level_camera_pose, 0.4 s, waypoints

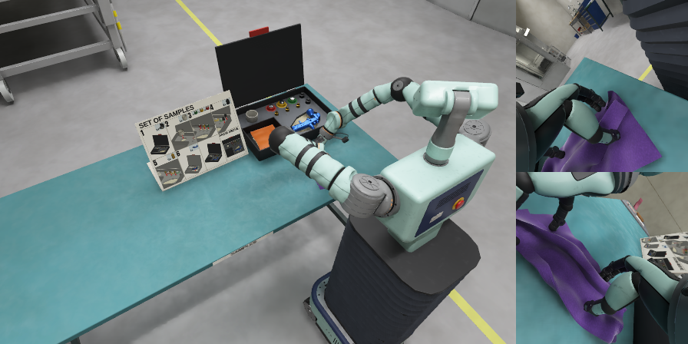R 250 1166 1117, -2 100 -1, -88 -2 -48, 49, tips 13 10 105, 18 69 105, 3 74 106. L 315 1166 1003, -1 100 0, -93 0 -38, 47, tips 12 -9 104, 18 -69 105, 3 -69 105. Base. Camera 1180, 0 75 66, 100 0 0
R563792529498600499412498452049t500500500i500500500m500500500 L579792501499600500407500462047t500500500i500500500m500500500 B500500500

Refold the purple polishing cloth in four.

R563792529497600498412497452046t500501500m500497500 L578789501498600500407498462047m500501501
